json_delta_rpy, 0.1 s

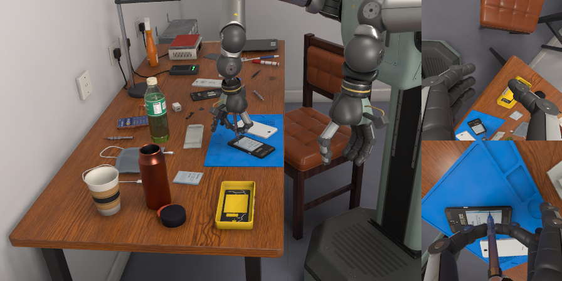R 494 -181 66, -7 -3 -100, 40 -92 0, 5, tips 0 -13 129, 23 81 144, 0 10 131, -23 81 144. L 472 292 216, 18 0 -98, 98 -2 18, 52, tips 0 36 145, 23 -34 146, 0 -34 146, -23 -34 146. Base. Camera 1056 971 770, -33 -80 -49, -90 42 -8

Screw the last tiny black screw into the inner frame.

{"right": {"position": {"x": 1.2, "y": 0.3, "z": 0.4}, "rotation": {"roll": 0.0, "pitch": 0.3, "yaw": 12.2}, "grip": 0.00}, "left": {"grip": 0.41}}
